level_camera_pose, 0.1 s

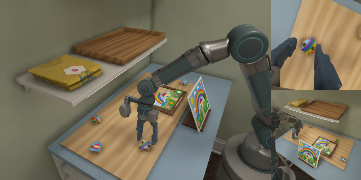R 18 638 588, -13 96 -26, -90 0 45, 57. Base. Camera 694, -1 54 84, 100 1 0
R505660397487596474410500545057 B500500500

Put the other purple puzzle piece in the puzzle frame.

hold
